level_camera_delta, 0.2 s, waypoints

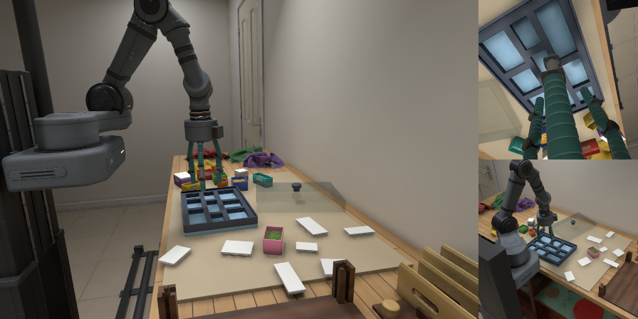R -117 276 881, 1 100 1, -87 1 -49, 81. Base. Camera 396, -1 23 97, 100 3 0

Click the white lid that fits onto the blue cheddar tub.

R540506406499484500500 B500501500
